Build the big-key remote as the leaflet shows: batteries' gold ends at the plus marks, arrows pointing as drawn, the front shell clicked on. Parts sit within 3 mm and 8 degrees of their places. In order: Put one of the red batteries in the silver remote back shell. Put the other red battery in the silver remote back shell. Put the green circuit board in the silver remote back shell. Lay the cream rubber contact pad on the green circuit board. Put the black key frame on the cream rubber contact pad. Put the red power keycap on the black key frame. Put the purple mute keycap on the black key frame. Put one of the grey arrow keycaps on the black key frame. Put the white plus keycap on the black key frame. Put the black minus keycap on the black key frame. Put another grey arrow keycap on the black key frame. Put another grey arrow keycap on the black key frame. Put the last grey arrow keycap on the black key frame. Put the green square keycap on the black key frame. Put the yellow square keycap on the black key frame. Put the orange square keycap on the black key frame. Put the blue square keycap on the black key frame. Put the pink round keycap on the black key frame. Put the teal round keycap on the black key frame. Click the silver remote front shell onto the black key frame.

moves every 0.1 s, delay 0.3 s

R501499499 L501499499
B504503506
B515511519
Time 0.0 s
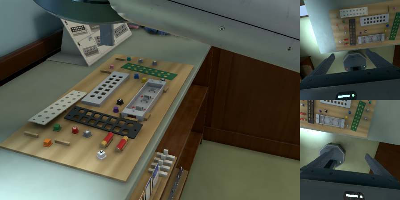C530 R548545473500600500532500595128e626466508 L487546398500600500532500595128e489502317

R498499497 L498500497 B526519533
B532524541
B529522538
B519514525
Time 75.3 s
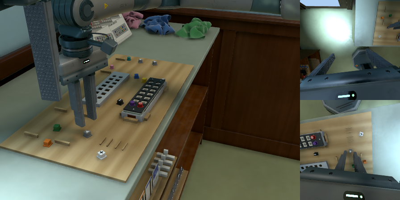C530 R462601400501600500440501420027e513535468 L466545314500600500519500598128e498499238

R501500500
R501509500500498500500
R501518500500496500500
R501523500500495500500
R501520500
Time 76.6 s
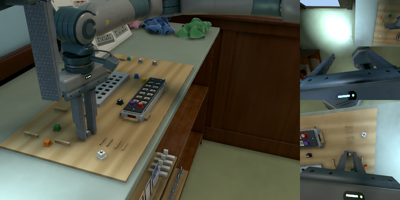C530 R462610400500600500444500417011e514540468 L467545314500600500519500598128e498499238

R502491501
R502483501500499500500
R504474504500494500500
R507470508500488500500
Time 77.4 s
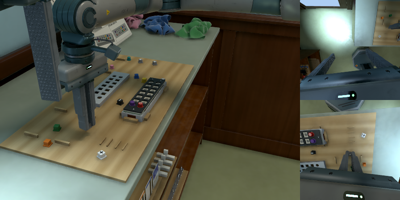C530 R463603400500600500449500414012e514536469 L466545314500600500519500598128e498499238

R529494532500450499500
R529497533500449499500
R529499533500449499500
R530499533500449500500
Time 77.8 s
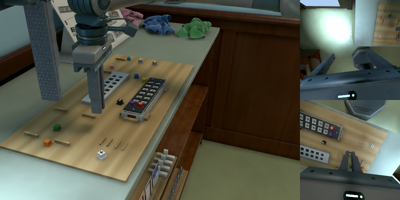C530 R470597409499600500490500400012e520533478 L467545314500600500519500598128e498499238

R530499533500449500500e529498529
R529499532500449500500e529497527
R526501528500455499500e526499523
R522503523500462499500e523500520
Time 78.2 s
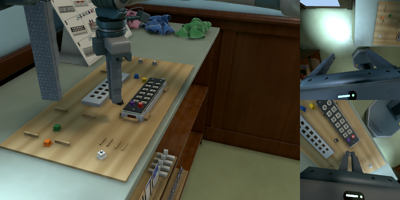C530 R480596420500600500548500412012e529533489 L466545314500600500519500598128e498499238

R516505517500472499500
R511506512500481500500
R506508507500489500500
R503509503
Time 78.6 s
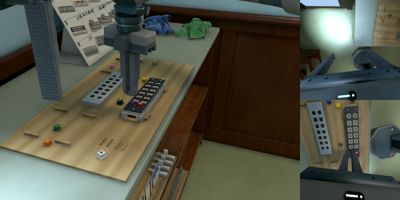C530 R489597429500600500586500450012e539532498 L467545314500600500519500598128e498499238

R502509501
R501507500
hold
hold
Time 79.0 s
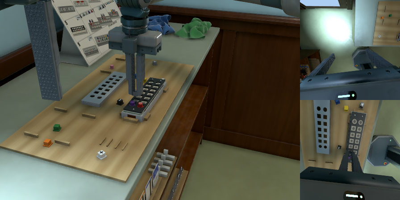C530 R491599433500600499594500466012e543533501 L467545314500600500519500598128e498499238

hold
hold
R501500499
R500501499
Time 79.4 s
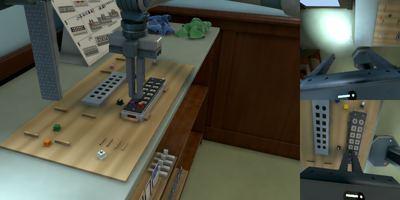C530 R491601433500600499594500466012e543534501 L467545314500600500519500598128e498499238

R500503499
R500504500
R501504501
R501503501
R501503501
R501503500
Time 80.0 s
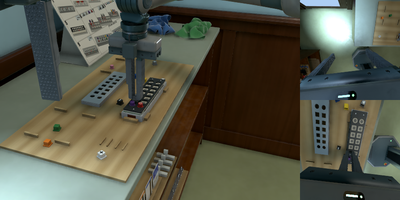C530 R491602432500600499594500466012e542535500 L467545314500600500519500598128e498499238

hold
hold
hold
hold
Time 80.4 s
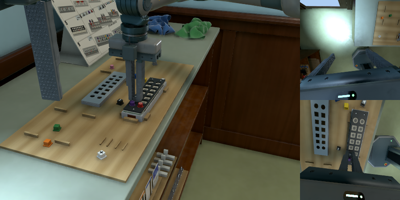C530 R491604433500600499594500466012e543535501 L467545314500600500519500598128e498499238

R501500500501500500515
R501500500501500500507
hold
hold
R501496500
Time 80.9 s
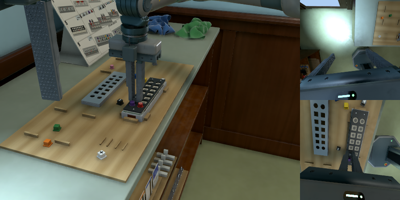C530 R491604433500600500594500466017e543536501 L467545314500600500519500598128e498499238

R501491500
R501485499
R501479499
R500478495500498500500
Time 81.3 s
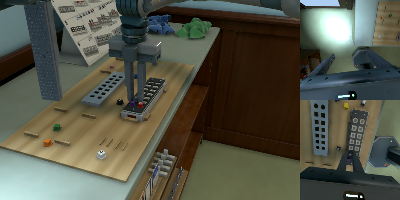C530 R491604433500600500594500466019e542536500 L467545314500600500519500598128e498499238

R497483489500493500500
R493489474500484500508
R487494457500473500500
R482498441500462500500
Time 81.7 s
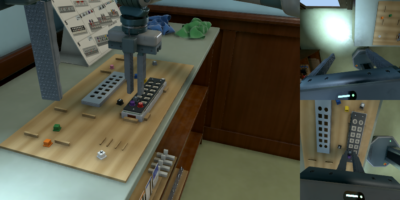C530 R491598432500600500594500467019e542533500 L467545314500600500519500598128e498499238

R479500431500455500500e449499447
R477503425500452500500
R477505423499451500500
R479508427499454500500
